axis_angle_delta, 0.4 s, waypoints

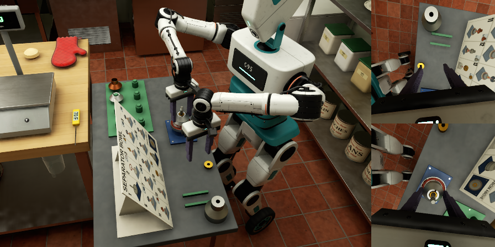R 406 -82 978, 0 1 -100, 100 -2 0, 67. L 482 161 1021, 0 0 -100, 100 -5 0, 68. Base. Camera 967 785 1953, -40 -59 -70, -85 53 4

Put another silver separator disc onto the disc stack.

right position: 0.0 0.0 -1.4; rotation: 0.35 -0.88 0.33 0.1; gripper: 5.7
left position: 0.0 0.0 0.0
base: 0.0 0.0 0.0
